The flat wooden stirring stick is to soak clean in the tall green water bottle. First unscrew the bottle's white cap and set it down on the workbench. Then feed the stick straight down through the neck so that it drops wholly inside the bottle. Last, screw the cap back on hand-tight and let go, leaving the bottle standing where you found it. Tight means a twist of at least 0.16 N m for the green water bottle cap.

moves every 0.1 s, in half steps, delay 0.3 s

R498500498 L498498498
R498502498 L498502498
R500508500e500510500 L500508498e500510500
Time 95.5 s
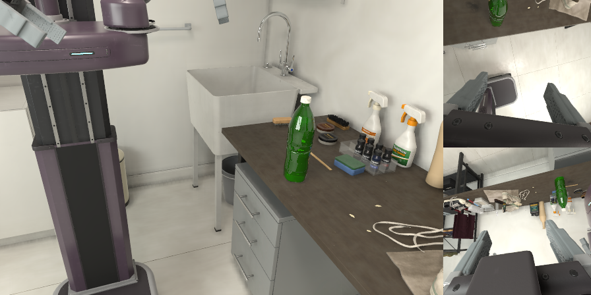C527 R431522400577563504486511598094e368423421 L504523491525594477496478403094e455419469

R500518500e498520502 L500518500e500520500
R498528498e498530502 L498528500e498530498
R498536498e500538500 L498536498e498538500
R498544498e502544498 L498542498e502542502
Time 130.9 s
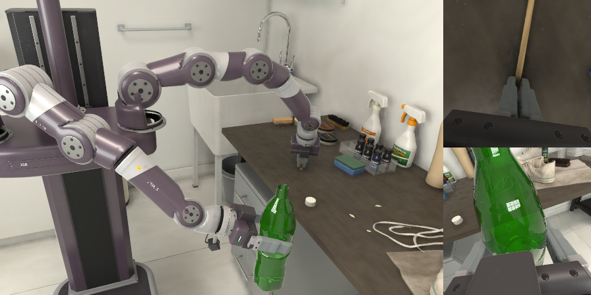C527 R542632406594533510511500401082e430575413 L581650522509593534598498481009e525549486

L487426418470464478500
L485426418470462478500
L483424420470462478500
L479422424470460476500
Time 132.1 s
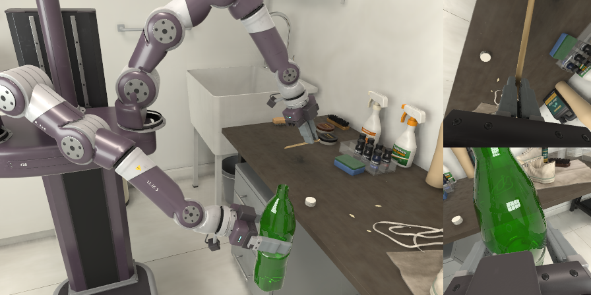C527 R542632406594533510511500401082e430575413 L571603476545589505569462562009e499499469

L451440411482500482500
L455438410478500480500e430472481
L455436408474502480500e434474487
L455434408472504480500e434480493
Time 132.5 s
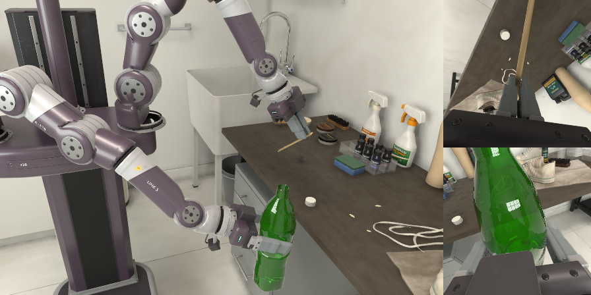C527 R542632406594533510511500401082e430575413 L561592459556583498561460568009e483489462

L453434409470506478500e434486499
L453434411466508480500e440490503
L453434413464508482500e448492507
L455436416462508484500e456496510
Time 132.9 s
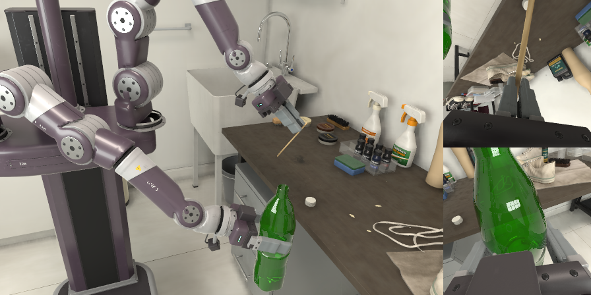C527 R542633406594533510511500401082e431575414 L552578441568571485555463575009e468484459

L457438418458508484500e466498508
L461440420456508488500e478500506
L467448424458510492500e490502502
L479472444466506498500e508504492
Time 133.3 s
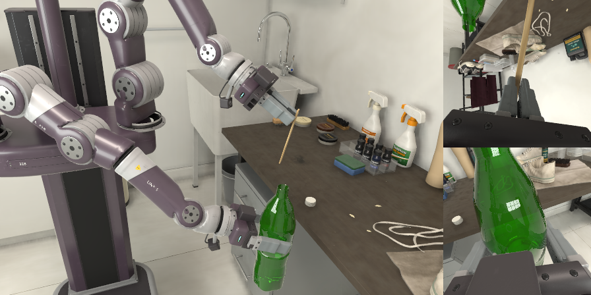C527 R542632406594533510511500401082e431575414 L543565422577555467553475581009e455482461

L490494466478502502500e518504484
L496502484488502502500e516502486
Le506502494
hold
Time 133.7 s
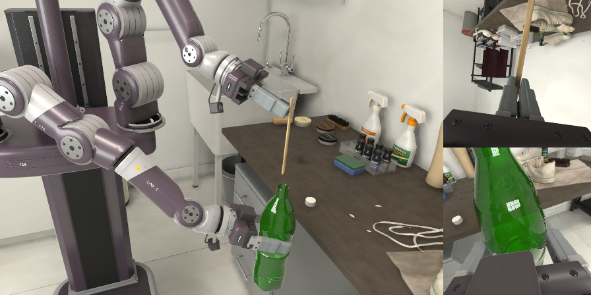C527 R541632406594533510511500401082e431575414 L537555407578538450555495583009e452482462

hold
hold
hold
L500504504
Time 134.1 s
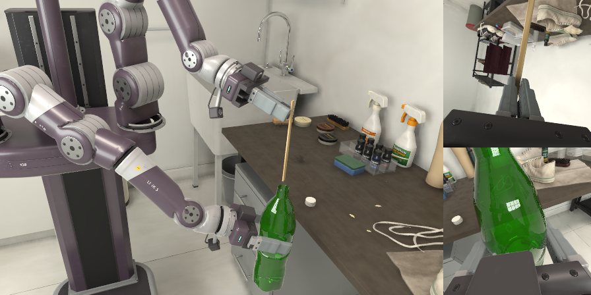C527 R542632406594533510511500401082e431575414 L537556405578536448556500583009e454482460

L500510506
L498518504
L496524502
L498534502
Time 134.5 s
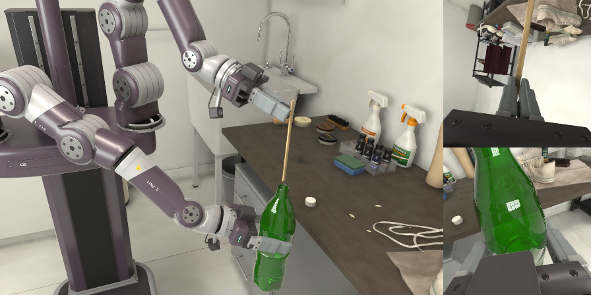C527 R542632406594533510511500401082e431575414 L537557405578536448556500583009e455482460

L498546502
L498564500
L498580500
L496586502
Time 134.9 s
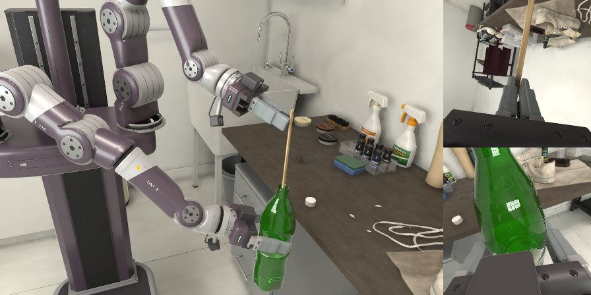C527 R541632406594533510511500401082e431575414 L537563406578536448556500583009e460484457

L496584502
L496568502
L494546502500498500519
L494520502
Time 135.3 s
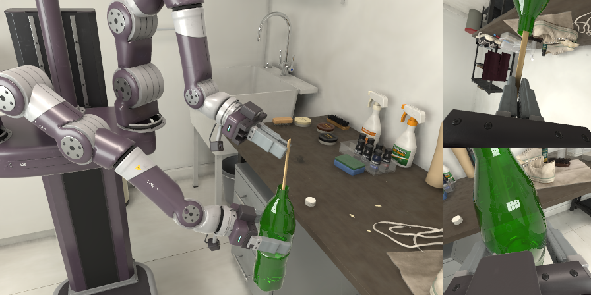C527 R542632406594533510511500401082e431575414 L537579406578536448556500583009e475492447

hold
L496498502
hold
hold
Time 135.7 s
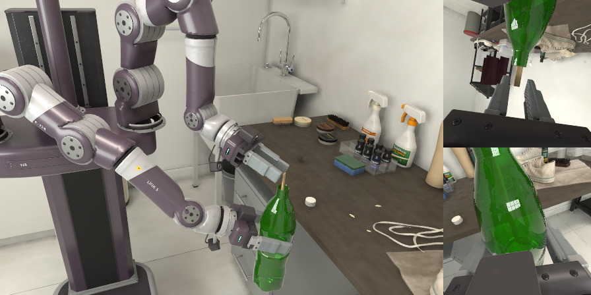C527 R542632406594533510511500401082e431575414 L537590406578536448555500584028e484501440

hold
L504486510502498502500
L514476524504494506524
L533484548508484514500
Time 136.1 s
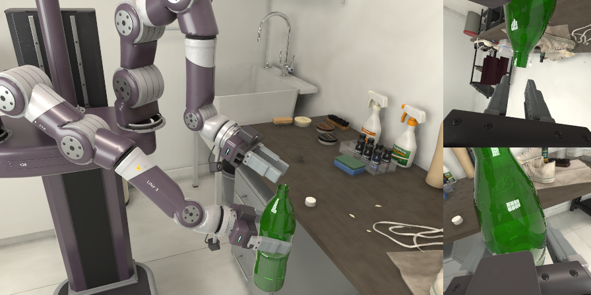C527 R542632406594533510511500401082e431575414 L537591406578536449555500584028e484501440

R496494502 L549498569512476520500
L551512573514476524500
L545524568514478526500
L539536560512480528500
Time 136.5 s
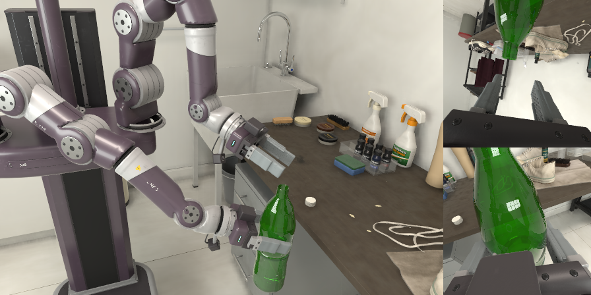C527 R541632406594533510511500401082e431575414 L541588411579542454550501587052e482496445

L533544554512482530500
L529550550512484530500
L525554548512486532500
L525558546512486532500
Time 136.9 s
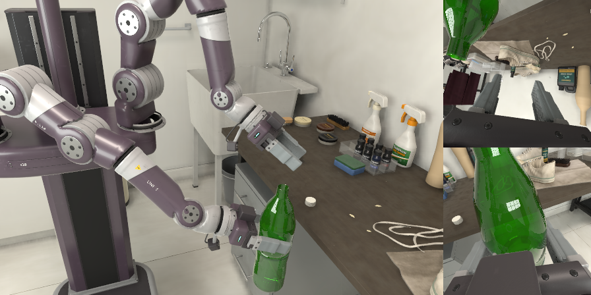C527 R541632406594533510511500401082e430575414 L552594426575560471536501593052e484494451

L525558546510486532500
L525558548508486534500
L525558550508486534500
L527560550508486532500
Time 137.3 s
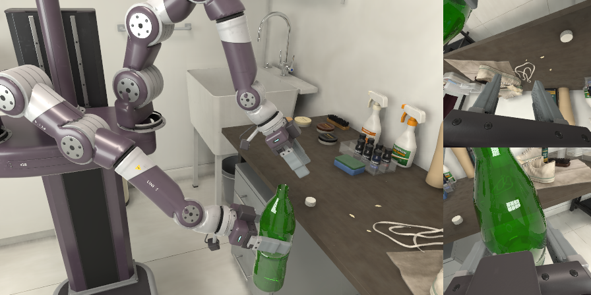C527 R541632406594533510511500401082e430575414 L559606436560578484525500597052e493498453

L527560550506486532500
L529562554504486534500
L529566554504488534500
L531568554504488532500
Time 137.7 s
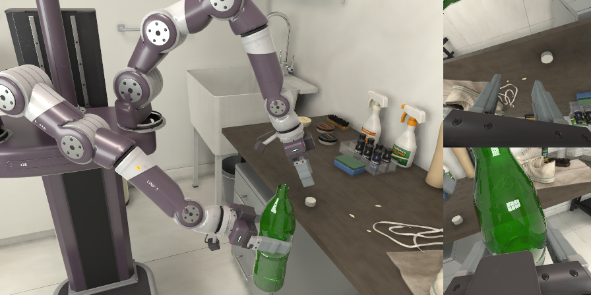C527 R541632406594533510511500401082e430575414 L565620446539592494515500599052e505507455

L531566552504488528500
L522558538502490522500
L508544522502494516500
L500522508502498508500
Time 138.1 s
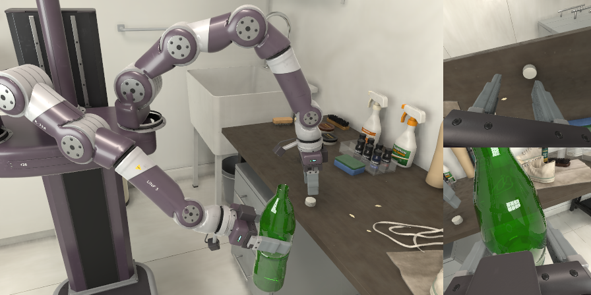C527 R541632406594533510511500401082e430575414 L572635458514599499505501600052e519523460

hold
hold
hold
L498514502500500500497
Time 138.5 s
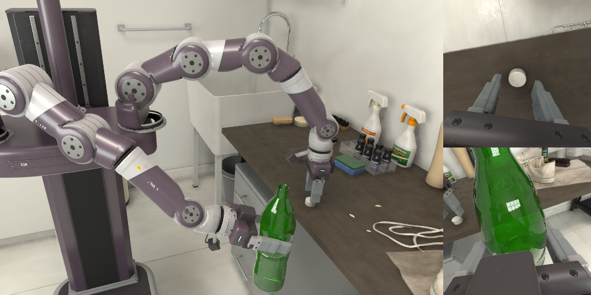C527 R542632406594533510511500401082e430575413 L575645463500600500500500600052e525537463

L496530504498500500493
L496530504
L496518502500500500497
L496508500
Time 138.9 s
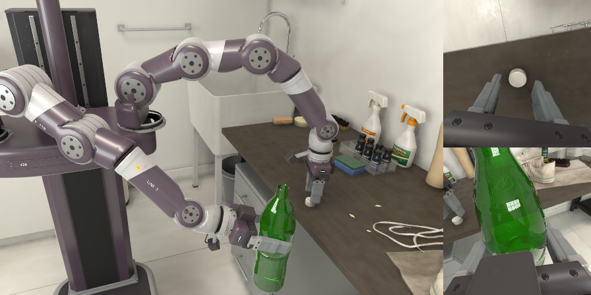C527 R541632406594533510511500401082e430575413 L575646463500600500500500600049e525538463

L498502500500500498500
hold
hold
hold
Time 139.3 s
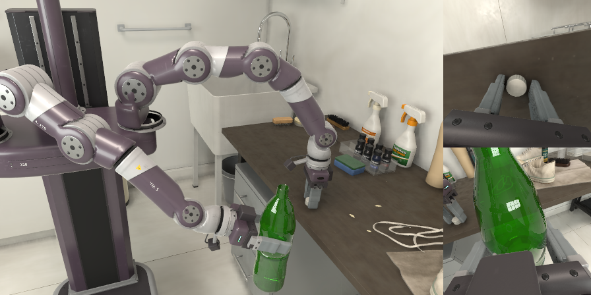C527 R542632406594533510511500401082e430575413 L575651464499600500501500600042e526543463

L496498500500500500460
L496498500500500500460
L498496502500500500463
L498496502
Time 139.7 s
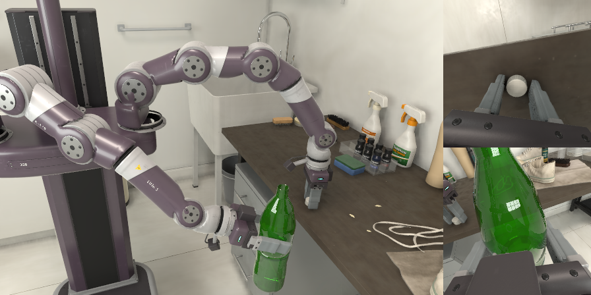C527 R542632406594533510511500401082e430575413 L575652464500600500501500600042e526543464

hold
hold
L494476498498482496500
L488454494498462494500
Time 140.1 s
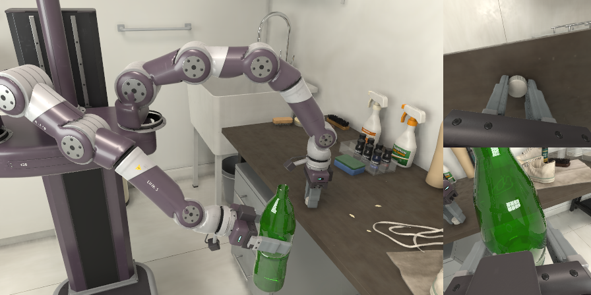C527 R542632406594533510511500401082e430575413 L575652464500600500501500600030e526543463

L464442480498444496500
L440438463496434500500
L430436455496430502500
L428438455496428502500
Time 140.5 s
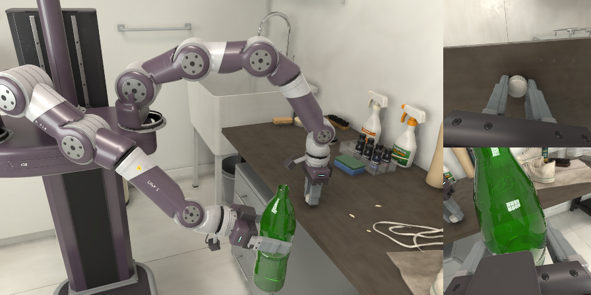C527 R542632406594533510511500401082e430575413 L574647463503600500486501599030e525537463

L428440455496430502500
L429440453494432504500
L435438447494432502500
L441436441496432502500
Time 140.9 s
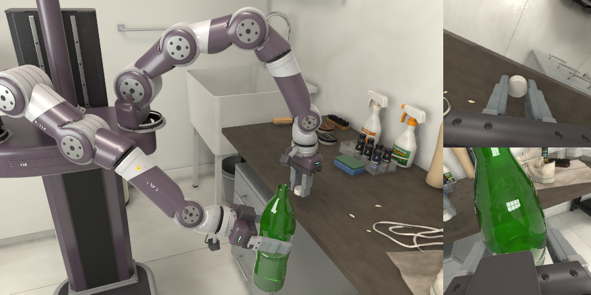C527 R542632406594533510511500401082e430575413 L561634454505600499438503579030e516520458

L451436435496432502500
L459436430494434502500
L469436426494438502500
L477438422494438502500
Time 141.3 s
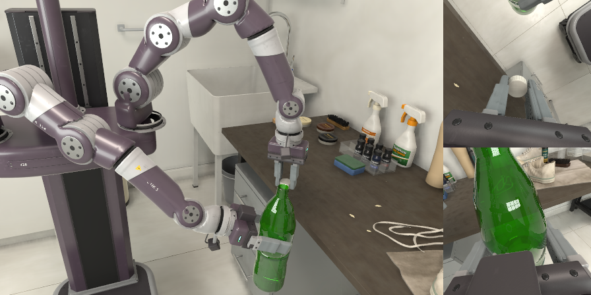C527 R542632406594533510511500401082e430575414 L547621442505600499407505537030e504506451

L481438418494438504500
L483438418494440504500
L483438418496440504500
L483442424496440506500
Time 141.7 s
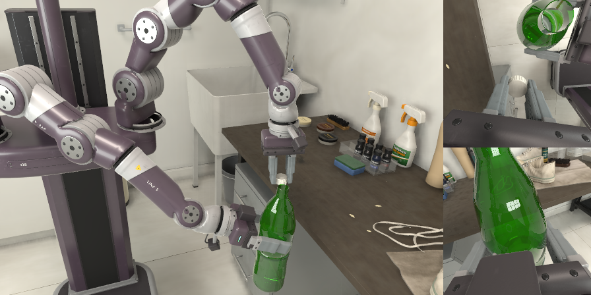C527 R542632406594533510511500401082e430575414 L541607426506600498401505489030e494498445

L487468448500450508500
L490494474504466508500
L496506490502482506500
L498506498
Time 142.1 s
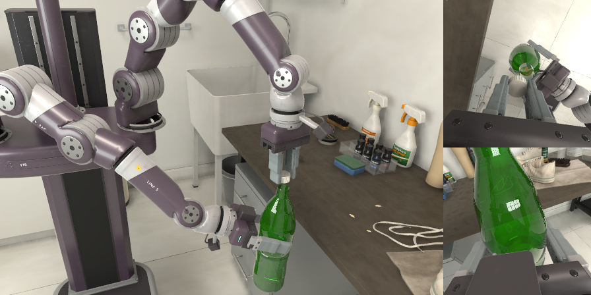C527 R542632406594533510511500401082e430575414 L538595409504600498416502446030e488495439

L496502500
L494500502
hold
L498498500
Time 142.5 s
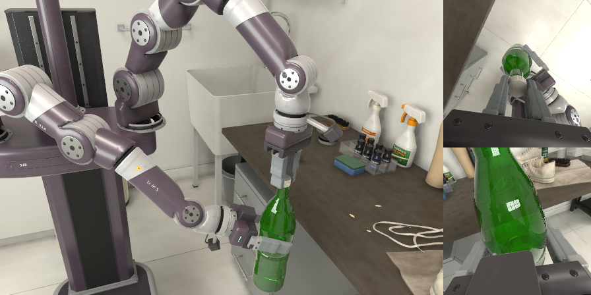C527 R542632406594533510511500401082e430575414 L538595405500600500426500432030e490497436

hold
hold
hold
L498500504
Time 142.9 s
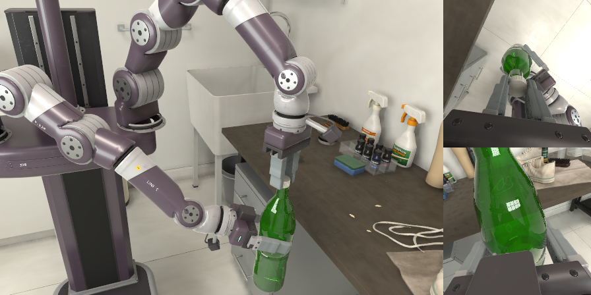C527 R542632406594533510511500401082e430575414 L537596405500600500426500433030e490497436

L500504504
L500506502
L498508502
L496508502
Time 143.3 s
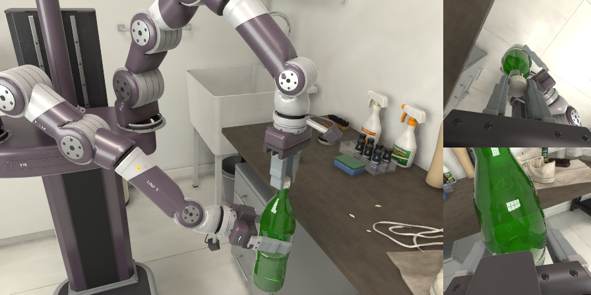C527 R541632406594533510511500401082e430575414 L538596405500600500426500433030e490497436

L496508502
L496510502
R496498502500500500500 L498494502
R496500502 L498486500
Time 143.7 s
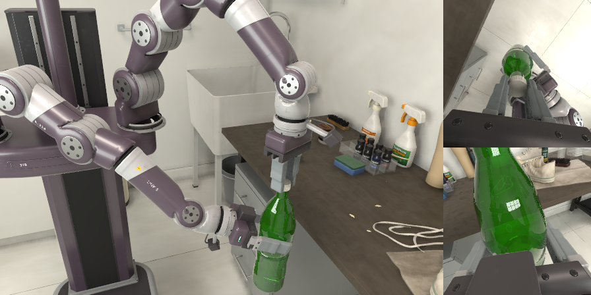C527 R541633406594533510511500401082e430575414 L538598405500600500426500433030e491498436

hold
hold
hold
hold
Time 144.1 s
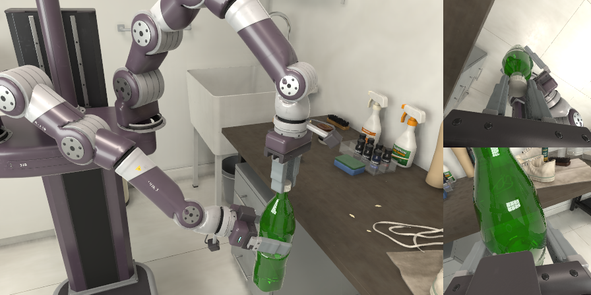C527 R541633406594533510511500401082e431575414 L538598405500600500426500433030e491498436

L496496502
L496494502
hold
L496496500502500500500
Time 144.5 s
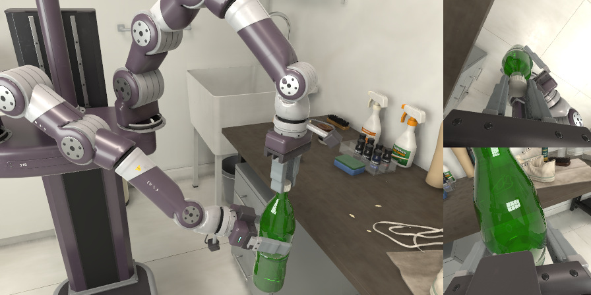C527 R541633406594533510511500401082e431575414 L538598405500600500426500433030e491498436

L496498500
L498504500
L498508502
L496508502
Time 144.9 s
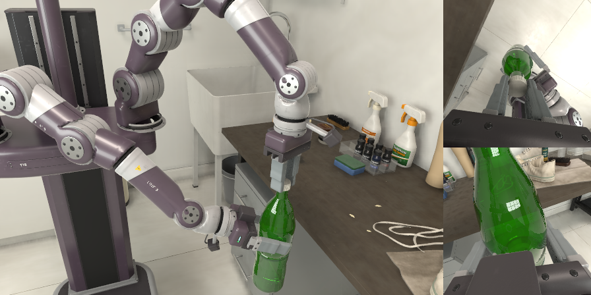C527 R541633406594533510511500401082e431575414 L538598405500600501426500433030e491498436

L496510502
R498494502500500500500 L496494502
R498492502
hold
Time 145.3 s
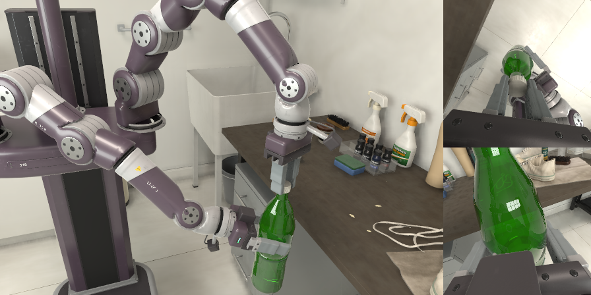C527 R541634406594534510511500401082e430575414 L538599405500600501426500433030e491499435

hold
hold
hold
hold
